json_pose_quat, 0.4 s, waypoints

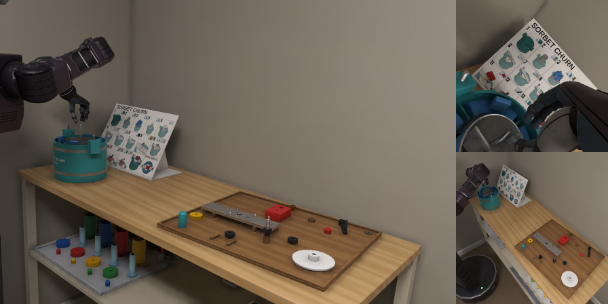R 566 32 240, 7 -4 -100, 96 -27 8, 20, tips 12 23 104, 20 56 105, 5 56 105, -8 34 55, -18 33 50. Base. Camera -976 -977 547, 95 23 -22, 26 -96 7
{"arm": {"position": [0.566, 0.032, 0.240], "rotation": [0.038, 0.797, 0.602, 0.018], "gripper": 0.020, "thumb": [0.012, 0.023, 0.104], "index": [0.020, 0.056, 0.105], "middle": [0.005, 0.056, 0.105], "ring": [-0.008, 0.034, 0.055], "little": [-0.018, 0.033, 0.050]}, "base": [0.000, 0.000, 0.000]}

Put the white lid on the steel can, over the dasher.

{"arm": {"position": [0.566, 0.035, 0.239], "ring": [-0.009, 0.035, 0.055]}, "base": [0.000, -0.007, -0.014]}
